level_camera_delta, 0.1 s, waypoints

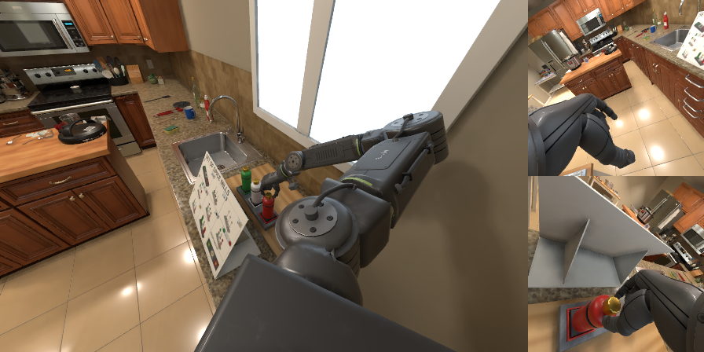R 22 527 477, 2 100 0, -97 2 23, 16, tips 13 20 104, 12 60 105, 5 37 55, -9 35 49, -18 34 44. L -486 368 -240, 18 97 18, 71 0 -71, 37, tips 12 -5 104, 13 -73 106, 5 -37 62, -9 -34 55, -18 -33 50. Base. Head -65 42. Camera 1620, 0 66 75, 100 0 0

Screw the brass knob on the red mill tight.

R497499498499427502500t500500500i500500501m500500505r500497504l500500502 L501499500500500500501t500501500i500499500m499501500r500500500l500500500 B500500500 E502500
